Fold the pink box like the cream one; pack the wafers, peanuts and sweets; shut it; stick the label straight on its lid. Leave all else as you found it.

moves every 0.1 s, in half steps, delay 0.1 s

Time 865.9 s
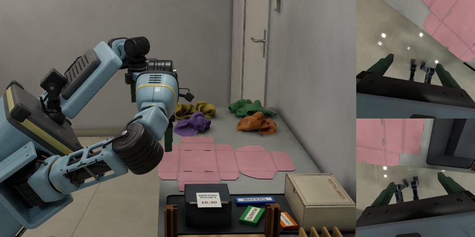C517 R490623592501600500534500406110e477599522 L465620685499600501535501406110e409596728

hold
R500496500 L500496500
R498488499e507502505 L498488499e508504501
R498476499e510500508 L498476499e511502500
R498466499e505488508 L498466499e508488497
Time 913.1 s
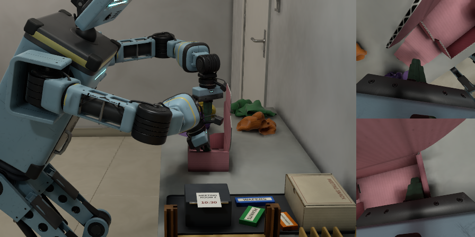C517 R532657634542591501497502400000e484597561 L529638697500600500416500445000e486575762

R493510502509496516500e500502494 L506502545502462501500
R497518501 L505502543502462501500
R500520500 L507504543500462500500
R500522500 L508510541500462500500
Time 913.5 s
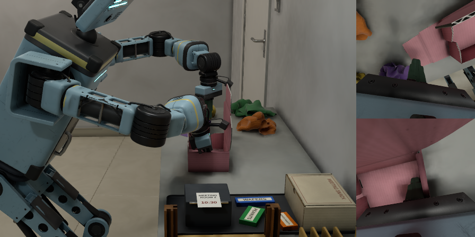C517 R531659634531595508500508400000e483597559 L531638706500600500435500424000e483575767

L509522540500462500500
L512534537500464500500
R498522499 L516548532500466500500
L518554526500468500500
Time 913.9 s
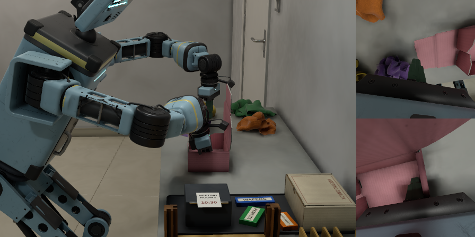C517 R531659634532594508500508400000e483598559 L532642715500600500459500409000e480577770

L514552520500474500500
L511540515500480500500e501510498
L508522507
L504508501
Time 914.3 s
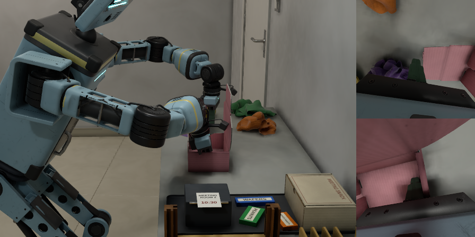C517 R531659634532594508500509400000e483598559 L535652719500600500478500402000e480581771

L500504500500500500500
hold
hold
L503500499
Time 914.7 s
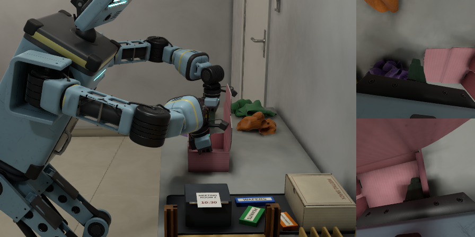C517 R531659634532594508500509400000e483597559 L535653720500600500479500402000e480581771

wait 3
L498522495500498500500
L495540492500496500500
L496536494
L501520498
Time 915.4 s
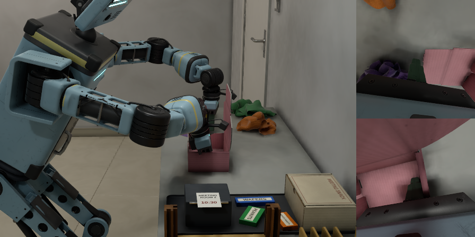C517 R531659634532594508500509400000e483597559 L535657719500600500481500402000e480583770

L501514498
L501512498
L500508487
L502502477501500498500
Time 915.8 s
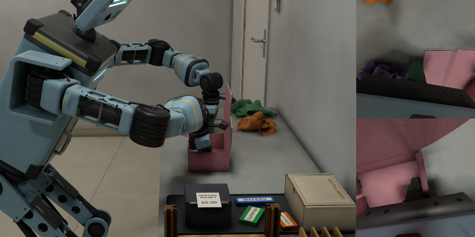C517 R531659634532594508500509400000e483597559 L534660718500600500481500402000e480585770

L503494482500500487500
L504486489499500474500
L502480488498502465500e473488531
L501474485497502463500e471486532
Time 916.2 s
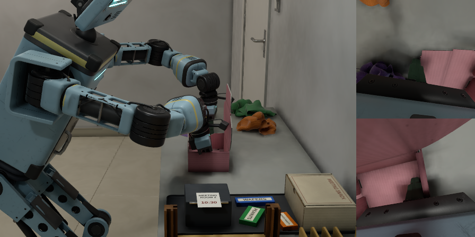C517 R531659634532594508500508400000e483597559 L535659716510600501482503402000e479584771

L500470483494498464500e472490528
L501468481494494464500
L500470477491486467500
L500472472488482470500
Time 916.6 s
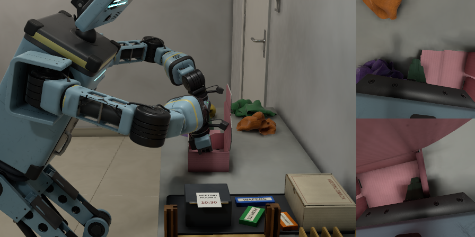C517 R531659634532594508500508400000e483598559 L535654715533594500485506401000e474582777

L499476468490484477500
L500478466492490482500
L501480462496496483500
L500486460497500486500
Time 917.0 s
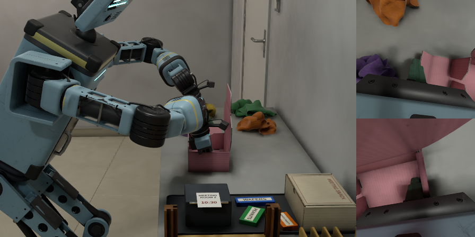C517 R531659634532594508500508400000e483598559 L534647709553585500499501400000e473583777

L499498451498502493500
L498506444e534506466
L500490444e535494464
L501468447e533484463
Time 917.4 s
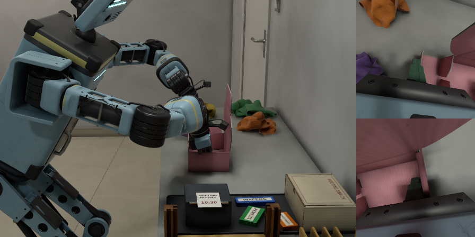C517 R531659634532594508500508400000e483598559 L534646701559581499499500400000e478585772

L501458441e537478458
L501464434
L502478428
L503488424498500499500
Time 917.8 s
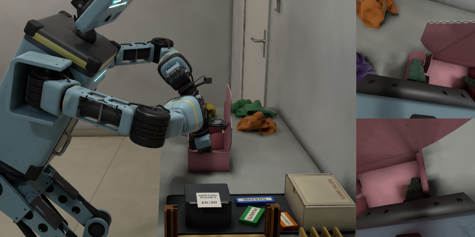C517 R531659634532594508500508400000e483598559 L533638687559581500499501400000e486581762

L503502424
L503516430e531506435
L502528443
L503536458
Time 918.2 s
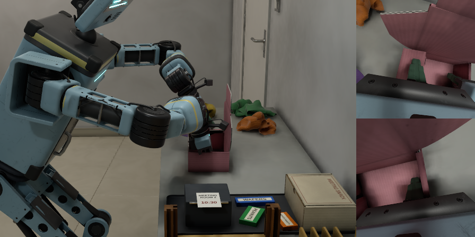C517 R531659634532594508500508400000e483598559 L533638671559581499499500400000e494582748

L502546477501500503500
L503546493504498501500
L501540503
L501534509502498501500
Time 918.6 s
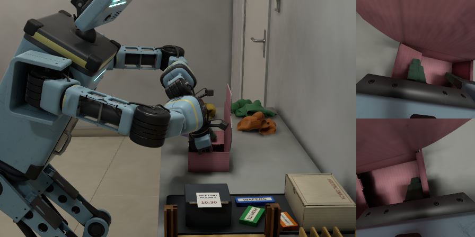C517 R531659634532594508500508400000e483598559 L533646665559581501499501400000e496587741

L502528518504496501500
L502522522e497502507
L503518525504498501500
L503516527504498500500
